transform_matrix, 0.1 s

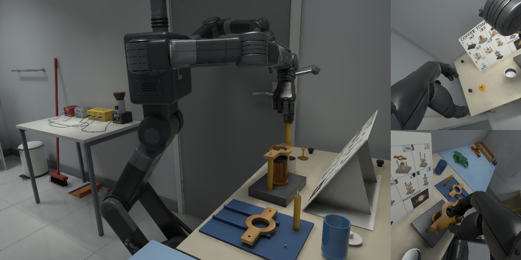R 466 -9 257, 0 -1 -100, -12 -99 1, 10, tips 15 33 124, 24 59 125, 6 59 125, -10 43 56, -22 42 51. L 451 289 416, 0 0 -100, -95 30 0, 70, tips 15 -4 124, 24 -89 126, 6 -90 126, -10 -40 66, -22 -39 59. Base. Camera 369 -1037 503, -23 94 -27, 97 23 -5
right matrix: 0.992 -0.124 0.004 0.466 -0.124 -0.992 -0.006 -0.009 0.005 0.005 -1.000 0.257; gripper: 0.010; thumb: 0.015 0.033 0.124; index: 0.024 0.059 0.125; middle: 0.006 0.059 0.125; ring: -0.010 0.043 0.056; little: -0.022 0.042 0.051
left matrix: -0.298 -0.955 0.002 0.451 -0.955 0.298 -0.003 0.289 0.002 -0.003 -1.000 0.416; gripper: 0.070; thumb: 0.015 -0.004 0.124; index: 0.024 -0.089 0.126; middle: 0.006 -0.090 0.126; ring: -0.010 -0.040 0.066; little: -0.022 -0.039 0.059
base: 0.000 0.000 0.000

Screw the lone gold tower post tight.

right matrix: 0.989 -0.148 0.000 0.466 -0.148 -0.989 -0.003 -0.010 0.000 0.003 -1.000 0.257; gripper: 0.000; thumb: 0.016 0.045 0.121; index: 0.023 0.055 0.124; middle: 0.006 0.054 0.122
left matrix: -0.298 -0.954 0.002 0.450 -0.954 0.298 -0.003 0.289 0.002 -0.003 -1.000 0.417; gripper: 0.071; ring: -0.010 -0.040 0.065; little: -0.021 -0.039 0.059
